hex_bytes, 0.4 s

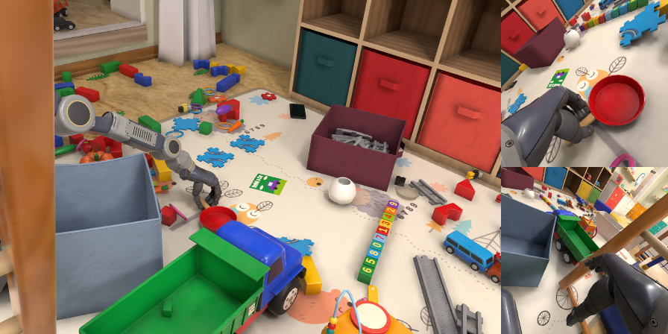R -509 552 585, 12 99 10, 99 -11 -12, 96, tips 15 -12 123, 21 106 124, 4 106 125, -13 107 122, -28 104 102. L -76 869 1136, 5 100 -7, -93 2 -37, 23, tips 14 -26 125, 22 -66 126, 4 -62 124, -13 -57 120, -28 -81 110. Camera 907, 4 54 84, 100 -7 0

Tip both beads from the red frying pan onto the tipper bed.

80080080080080080000080080080080080080080080080080080080080080080081F73F5958827E57EE58E80C8B87F77F773B7F77FF71781080670C81480477A7DE
